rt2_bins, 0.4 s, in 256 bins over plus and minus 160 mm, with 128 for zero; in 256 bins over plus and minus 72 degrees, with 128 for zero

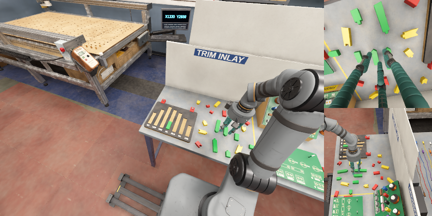R 487 -29 50, 0 1 -100, -48 88 1, 40. Base. Camera 12 196 680, 60 23 -77, 35 -94 0

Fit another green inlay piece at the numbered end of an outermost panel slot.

0 135 76 122 129 128 127 175 128 128 128
